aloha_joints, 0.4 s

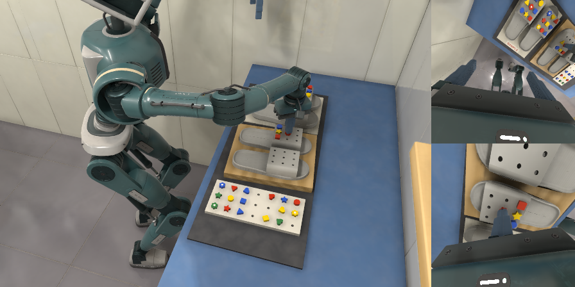R joints 101 27 -110 72 -76 79 -59, 562 -171 102, -1 0 -100, -98 -19 1, 0. L joints 141 23 -125 72 -44 97 -143, 485 168 383, 0 0 -100, 0 -100 0, 110. Torso joints 343. Base. Camera 242 -1096 971, 5 71 -70, 100 -9 -1
[2.468, 0.402, -2.175, 1.254, -0.764, 1.697, -2.493, 1.00, 1.760, 0.473, -1.925, 1.260, -1.323, 1.381, -1.035, 0.00, 0.343, 0.000, 0.000, 0.000]

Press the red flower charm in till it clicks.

[2.460, 0.396, -2.175, 1.241, -0.765, 1.699, -2.498, 1.00, 1.726, 0.465, -1.932, 1.245, -1.337, 1.354, -1.039, 0.00, 0.343, 0.000, 0.000, 0.000]
